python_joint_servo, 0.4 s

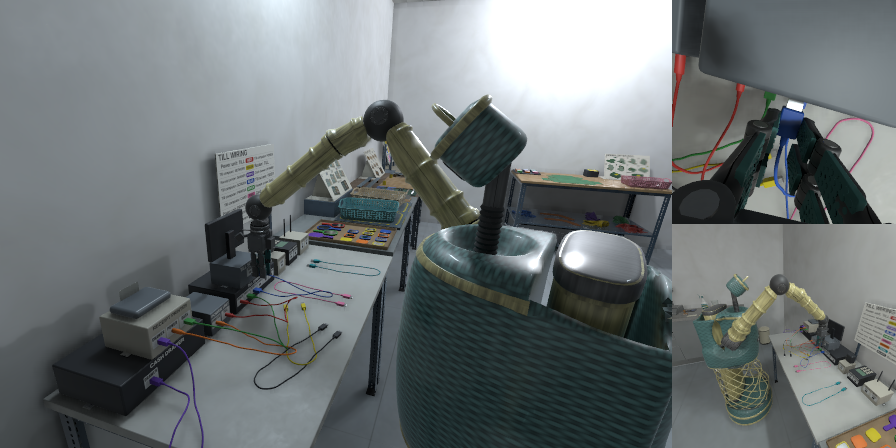R joints 140 1 23 95 -21 -49 12, 774 -34 928, 1 0 -100, 33 -94 1, 20. Torso joints 521. Base. Camera -106 699 1474, 58 -76 -31, -79 -61 2
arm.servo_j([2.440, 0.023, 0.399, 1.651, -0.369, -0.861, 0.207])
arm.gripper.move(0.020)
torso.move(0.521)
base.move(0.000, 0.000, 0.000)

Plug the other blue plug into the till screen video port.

arm.servo_j([2.426, 0.018, 0.404, 1.622, -0.368, -0.876, 0.197])
arm.gripper.move(0.000)
